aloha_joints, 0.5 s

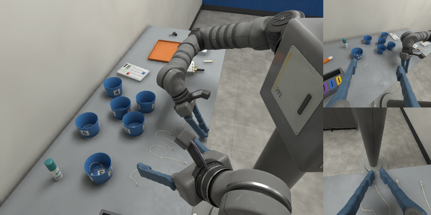R joints 57 45 -74 120 -112 106 -127, 284 -102 21, -52 29 -80, 30 94 15, 17. L joints 32 60 -16 140 -117 79 -14, 432 142 242, 42 -70 -57, -83 -55 6, 124. Camera 448 427 678, 0 -71 -70, -100 1 0
[0.566, 1.050, -0.281, 2.449, -2.047, 1.370, -0.252, 1.00, 0.989, 0.788, -1.290, 2.103, -1.949, 1.846, -2.215, 0.14]

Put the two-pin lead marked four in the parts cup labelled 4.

[0.566, 1.050, -0.281, 2.449, -2.047, 1.370, -0.252, 1.00, 0.997, 0.783, -1.299, 2.179, -1.959, 1.879, -2.109, 0.14]
